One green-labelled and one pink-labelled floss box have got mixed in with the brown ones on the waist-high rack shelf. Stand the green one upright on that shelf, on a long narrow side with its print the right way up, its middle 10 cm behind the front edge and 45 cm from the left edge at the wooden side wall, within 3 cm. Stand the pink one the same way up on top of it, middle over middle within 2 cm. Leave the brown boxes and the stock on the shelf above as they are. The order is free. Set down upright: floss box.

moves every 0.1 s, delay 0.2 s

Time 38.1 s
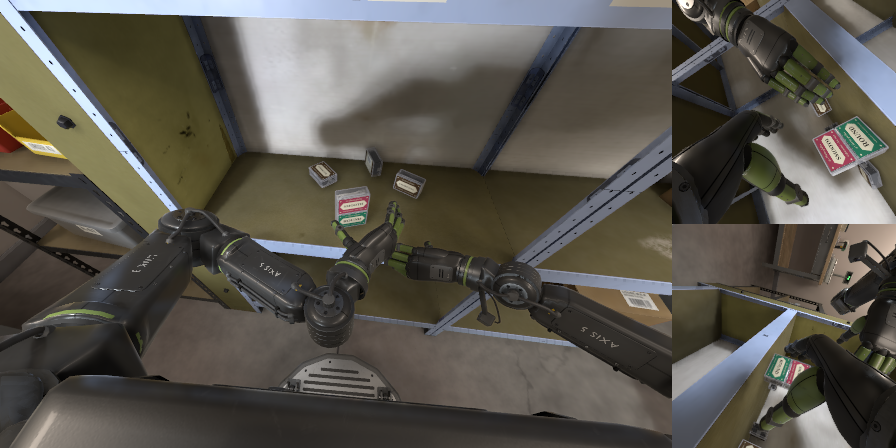C551 R541619328479548585403502475096t515487623i521606624m504606625r488607622l472604602e625580242 L511592328481519596402501480096t515512623i521395624m504394625r488393622l473398604e432583313

hold
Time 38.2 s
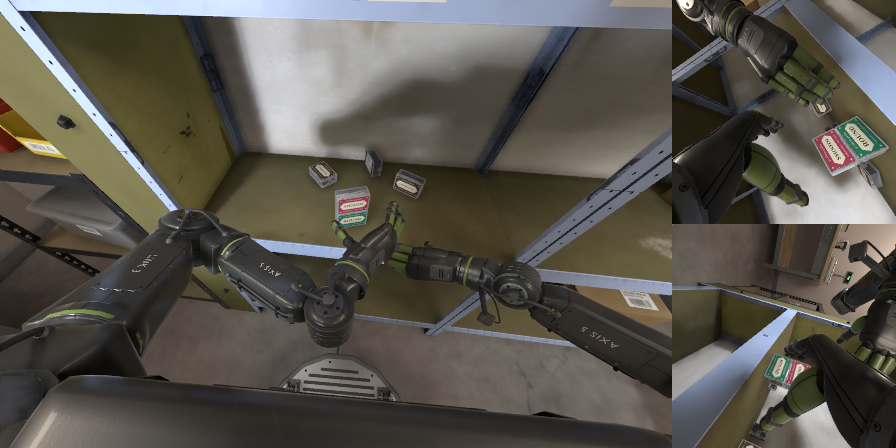C551 R541619328479548585403502475096t515487623i521606624m504606625r488607622l472604602e625580242 L511592328481519596402501480096t515512623i521395624m504394625r488393622l473398604e432583313

hold
hold
hold
hold
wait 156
done
